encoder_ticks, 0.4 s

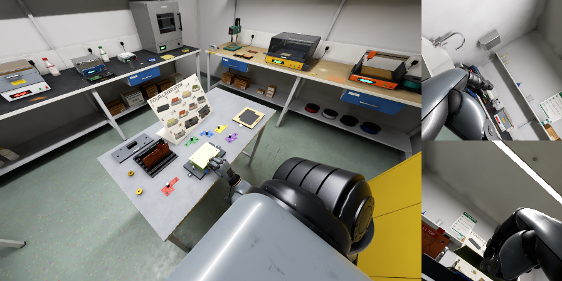R joints -33 22 -12 92 14 59 3, 404 -330 62, 97 11 -21, 21 2 98, 0, tips 16 32 124, 23 43 115, 6 44 116, -13 38 59. L joints -28 12 70 122 -70 54 -142, 297 521 451, 83 -53 15, -54 -84 1, 96, tips 17 13 122, 29 -106 123, 6 -107 125, -18 -107 121. Torso joints 760. Base. Head -44 47. Camera 107 -55 664, 49 -47 -73, -69 -72 0
1671,2299,1910,3090,2204,2721,2084,0,16,32,124,23,43,115,6,44,116,-13,38,59,1731,2181,2845,3437,1254,2667,434,96,17,13,122,29,-106,123,6,-107,125,-18,-107,121,760,0,0,2048,1547,2584

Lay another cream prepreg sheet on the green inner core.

1667,2282,1913,3089,2203,2709,2061,0,18,55,116,22,34,108,6,37,111,-13,38,60,1731,2181,2845,3437,1253,2667,434,96,17,13,122,29,-106,124,6,-107,125,-18,-107,121,760,0,0,2048,1547,2584
